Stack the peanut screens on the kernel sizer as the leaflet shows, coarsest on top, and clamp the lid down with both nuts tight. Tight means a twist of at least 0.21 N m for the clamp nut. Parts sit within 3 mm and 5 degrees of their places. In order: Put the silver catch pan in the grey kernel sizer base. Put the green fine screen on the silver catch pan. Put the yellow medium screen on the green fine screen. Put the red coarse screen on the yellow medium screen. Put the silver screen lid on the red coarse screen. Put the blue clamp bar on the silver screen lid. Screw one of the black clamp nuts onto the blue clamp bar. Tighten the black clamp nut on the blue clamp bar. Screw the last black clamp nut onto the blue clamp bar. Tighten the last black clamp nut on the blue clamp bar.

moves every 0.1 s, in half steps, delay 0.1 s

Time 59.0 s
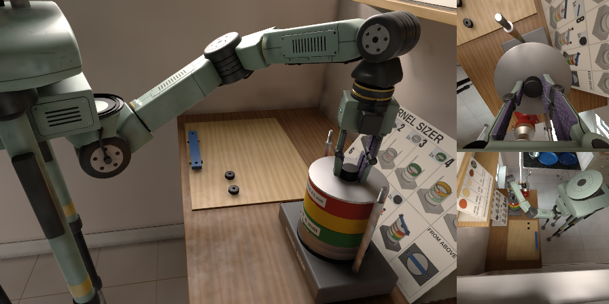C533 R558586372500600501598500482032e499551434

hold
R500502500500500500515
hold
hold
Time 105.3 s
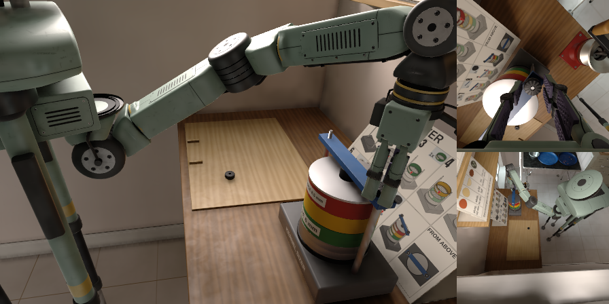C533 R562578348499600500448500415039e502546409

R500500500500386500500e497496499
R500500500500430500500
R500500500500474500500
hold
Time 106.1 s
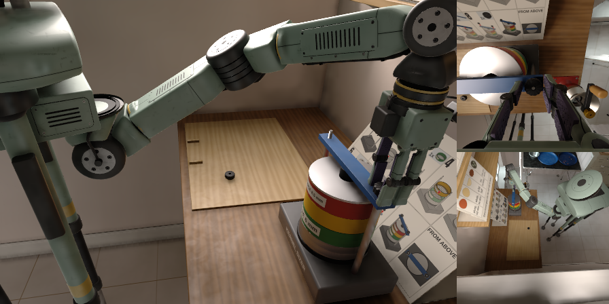C533 R562578348500600500510500400035e502545409

R500500500500590500500
R498500501500610500500
R498500501500612500500
R498500501500616500500
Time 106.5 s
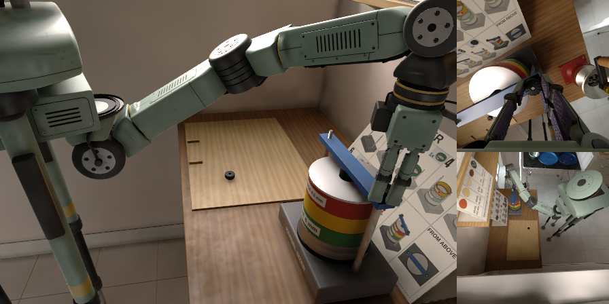C533 R562578348500600500449500414030e504548409

R498500501500616500500
R498500501500612500500
R498500501500614500500
R498500501500612500500
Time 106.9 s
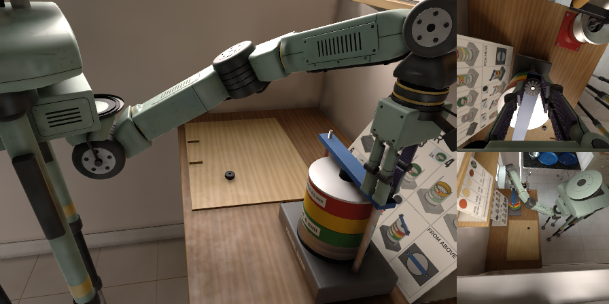C533 R562578348500600500402500480029e505551409

R498500501500612500500
R498500501500594500500
R498500501500574500500
R498500501498558501500
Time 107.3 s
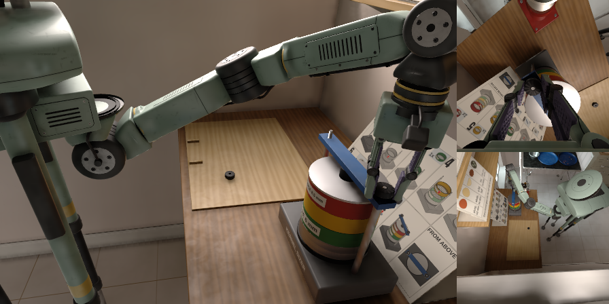C533 R562578348500600500414500551029e506553409

R498500501498548501500
R498500501500538500500
R498500501500528500500
R498500501500516500500
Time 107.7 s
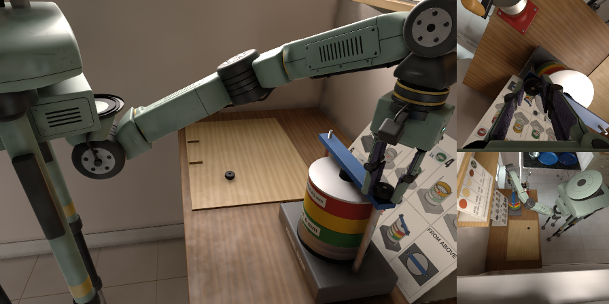C533 R562578348500600500435500576029e507554409

hold
hold
R498500501500502500517
hold
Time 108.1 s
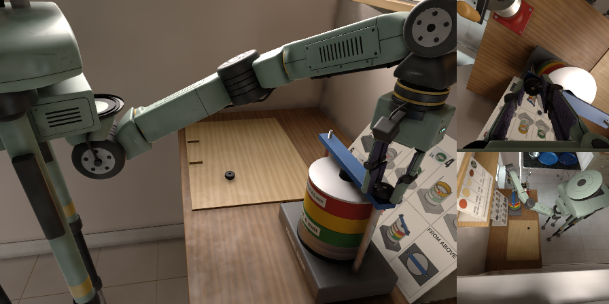C533 R562578348500600500438500578029e507554409

hold
hold
hold
hold
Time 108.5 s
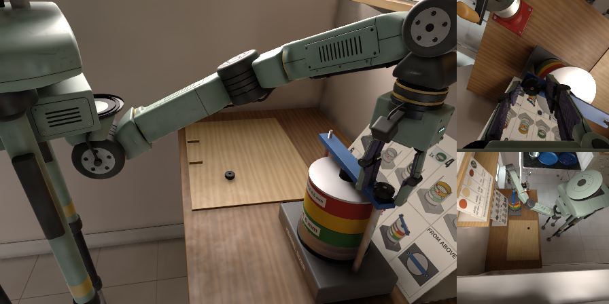C533 R562578348500600500438500579046e507554409

R500496500
R498482501
R495464503500496500500
R481452521500484500500
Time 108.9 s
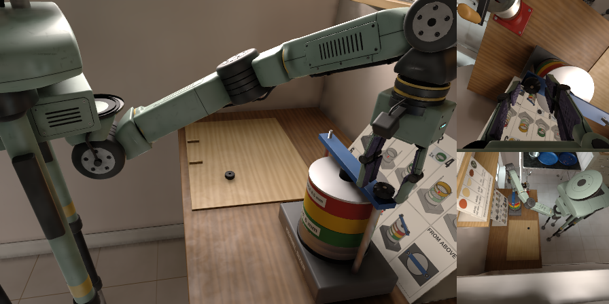C533 R562574348500600500438500578046e506552408

R464452545500466500500e472460547
R447464569500450500500
R435474584500440500500
R432482588501438502500
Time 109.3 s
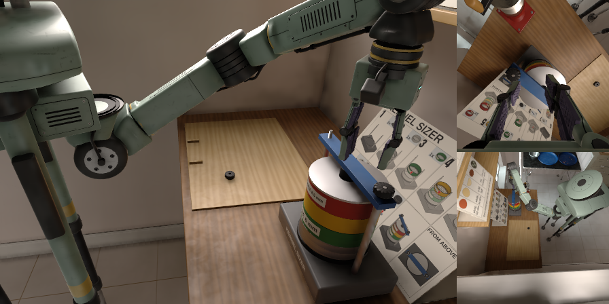C533 R552566361501600500416501554046e499545423

R429484591501434502500
R432490588501436502500
R431498590499436503500
R435518588499438503500
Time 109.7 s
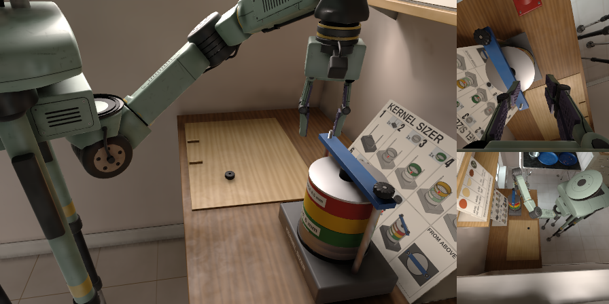C533 R537564380501600500401501510046e486541444

R440538586499440503500e440520590
R448558580501446502500e454544588
R457572575501450502500
R460580571499452503500
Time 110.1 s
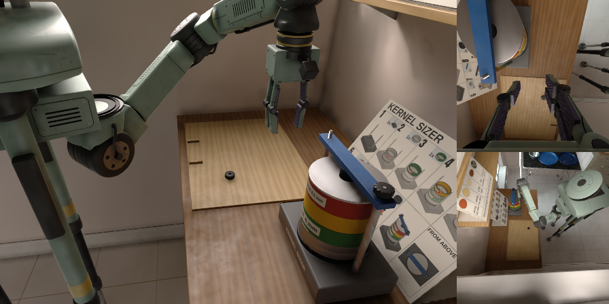C533 R526575397501600500405501470046e473547463

R462582568499454503500
R462584568501456502500
R462582568501456502500
R462582568500456500500
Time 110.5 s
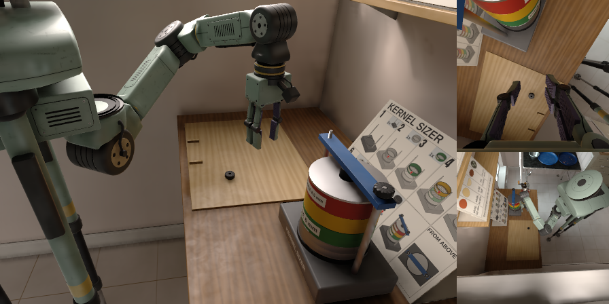C533 R518592411500600500419500441046e459554476

R462582568500456500500
R462580568500456500500
R462580568499456503500
R462582568501456502500
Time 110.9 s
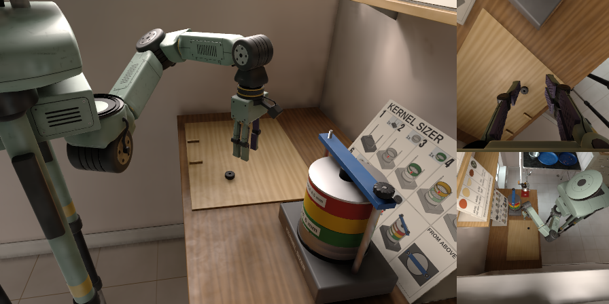C533 R510610426500600500443500418046e442561484

R463580565500458500500
R465574560500460500500
R470564553500464500500
R478548540502474499500
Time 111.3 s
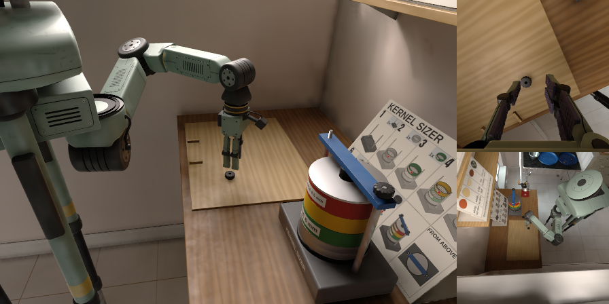C533 R502626438500600500469499405046e427568488

R487530527502484499500
R493514513
R497504504500498500500
hold
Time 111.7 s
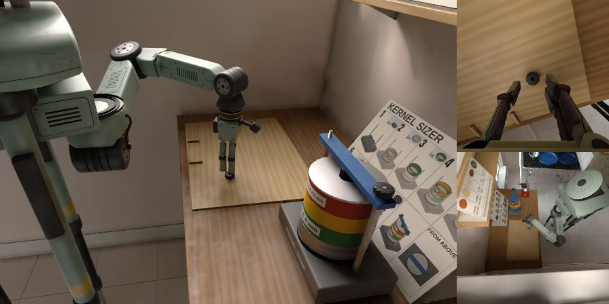C533 R500630442500600500476500403046e423569488

hold
R502512499
R502526499
R500538500
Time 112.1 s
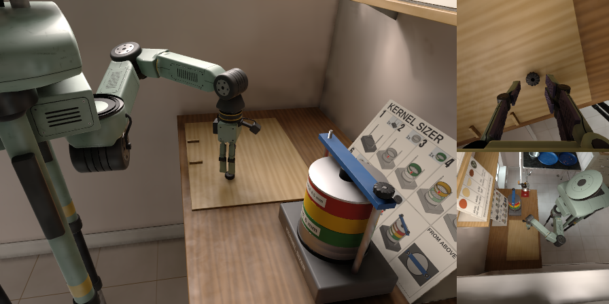C533 R501633442500600500476500403046e423570489

R500542500
R500536500500500500500
R500526500
R500512500
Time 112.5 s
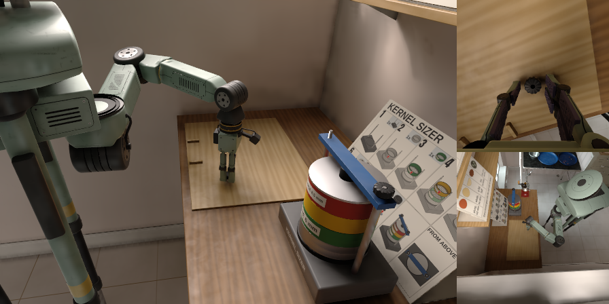C533 R501640442500600500477500403046e424574490

hold
hold
R500500500500500500460
R500500500500500500460
R500500500500500500460
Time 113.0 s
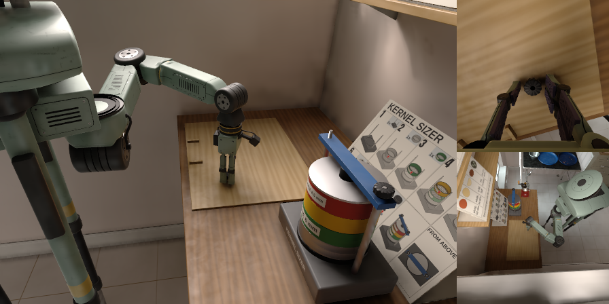C533 R501641442500600500476500403042e424574490

R500500500500500500460
R500500500500500500465
hold
hold
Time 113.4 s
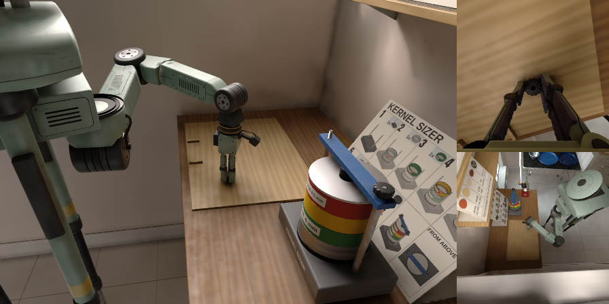C533 R501641442500600500476500403029e424574490

hold
hold
hold
R500490500
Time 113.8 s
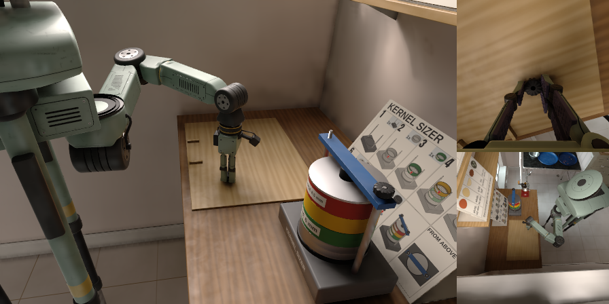C533 R501641442500600500476500403029e424574490

R500472500
R504446498500498500500
R506422495500492500500
R517410485500478500500
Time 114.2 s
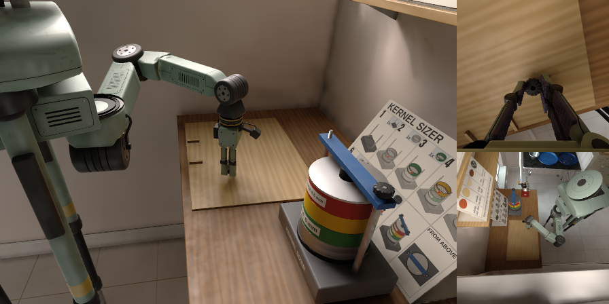C533 R501630441500600500479500402029e424569488

R532406471500460500500e542446481
R546412457499442503500e570460483
R556416447501430502500e584466480
R559424444500424500500e585466473
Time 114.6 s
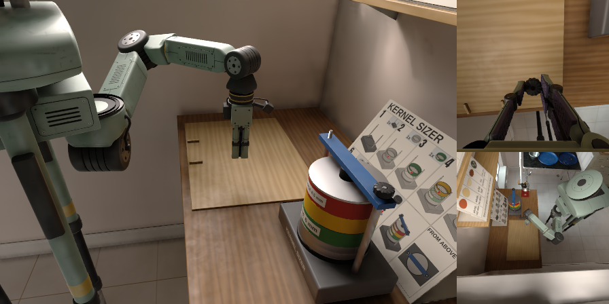C533 R510611433500600500517500402029e436559484

R560424441500422500500e588470470
R560424441500422500500e589478467
R562424440500422500500e584472458
R561424443502422499500e579470452
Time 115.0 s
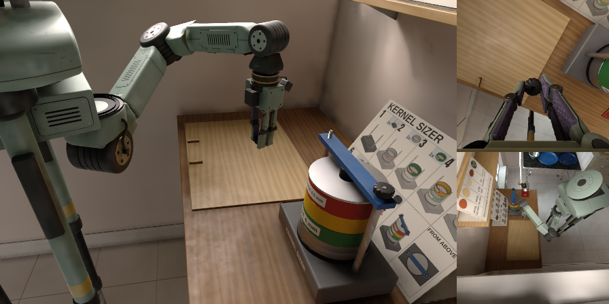C533 R523595421499600500568500427029e455553477

R559424444501422497500e576470446
R561424443501422497500e571468440
R561424443500422500500e573472435
R563428442500420500500e570474429
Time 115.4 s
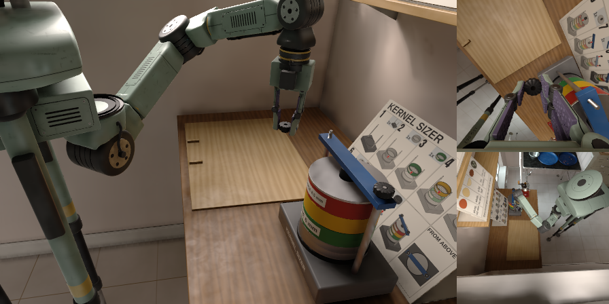C533 R536578409499600500597501475029e471546464

R566438445501418497500e567478424
R569456450501418497500e556478425
R567480460502424499500e547484432
R556502472501442497500e535496454
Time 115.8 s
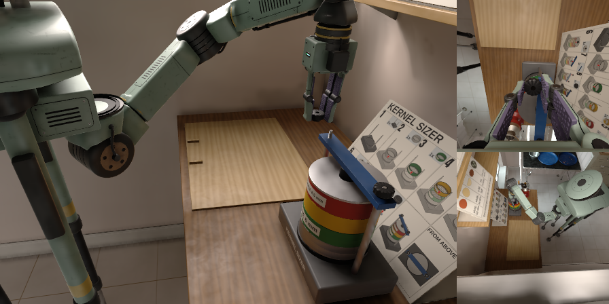C533 R550568398499600500594501533029e484542448

R533520486501466497500
R516522496499484498500
hold
hold
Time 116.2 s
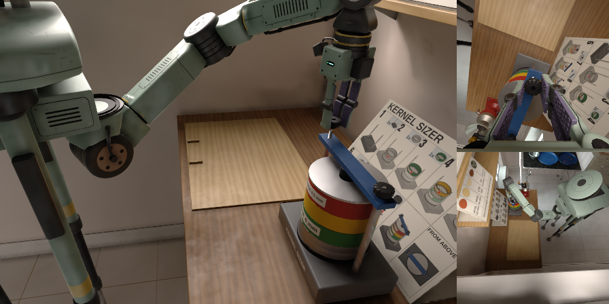C533 R554571396500600500588500548029e486543446

hold
R500502500
R500506500
R500508500
R500508500
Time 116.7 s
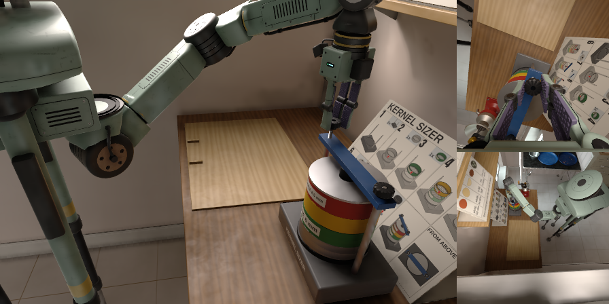C533 R554572396500600500588500548029e486543446

R500508500
R500508500
R500510500
R500510500
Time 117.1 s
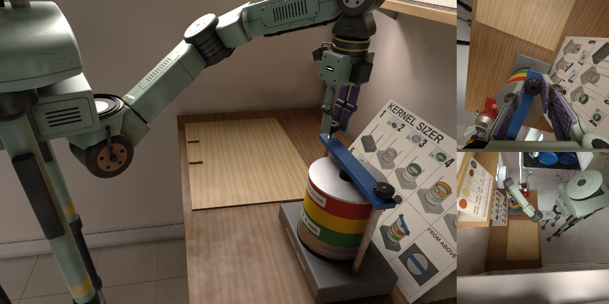C533 R554574396500600500588500548029e486544447

R500510500
R500510500
R500510500
R500508500
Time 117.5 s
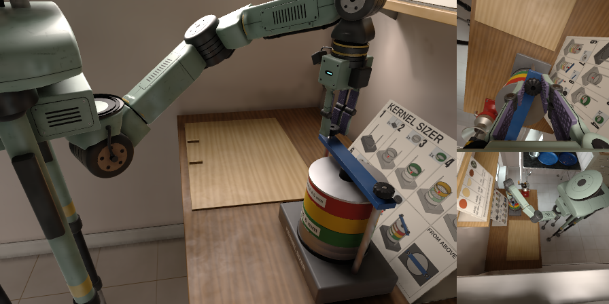C533 R554576396500600500588500548029e486545448

R500506500
hold
hold
R501504502500550500500
R501504502500598500500
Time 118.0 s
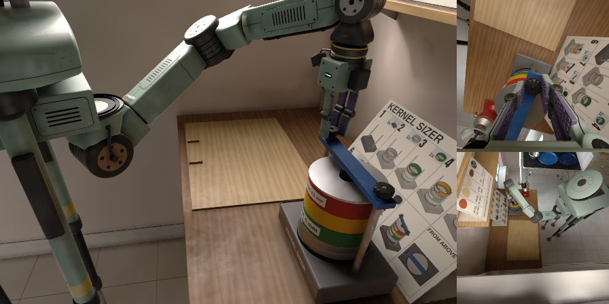C533 R554576396500600500590500544029e487546448

R502504499500620500500
R502504499500622500500
R503504501500624500500
R503504501500624500500e521534503
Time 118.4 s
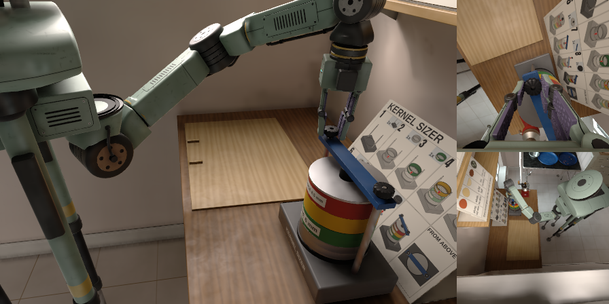C533 R554576396500600500592500462029e490551449

R503504501500626500500
R502504499500622500500
R502504499500622500500e506514499
R502504499500626500500e502504499
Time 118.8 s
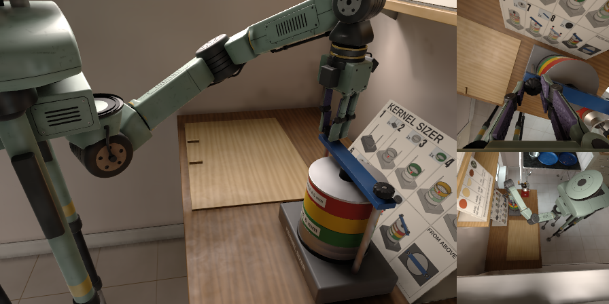C533 R554576396500600500528500404029e493556449

R502504499500624500500e502500499
R502504499500622500500e502500499
R502504499500622500500e502500499
R502502499500622500500e502500499
